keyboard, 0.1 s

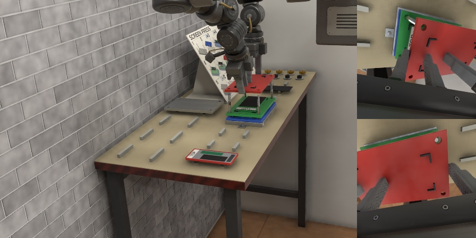R 227 434 1556, -2 100 -5, 41 6 91, 110. L 174 434 1435, 17 91 37, 38 -40 83, 27. Base. Camera 569, -3 35 94, 100 9 0

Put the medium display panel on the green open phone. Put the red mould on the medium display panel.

L> x2
